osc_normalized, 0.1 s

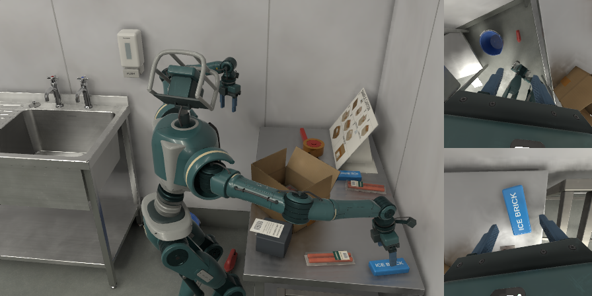R 566 -547 86, 23 -6 -97, -28 -96 0, 86. L 345 352 292, -3 1 -100, 48 -88 -2, 59. Base. Camera -347 -1353 1174, 31 80 -52, 93 -37 -2

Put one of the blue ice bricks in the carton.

[0.001, 0.002, -0.076, 0.000, 0.000, 0.000, -0.56, 0.000, 0.000, 0.000, 0.000, 0.000, 0.000, -0.08, 0.000, 0.000, 0.000]
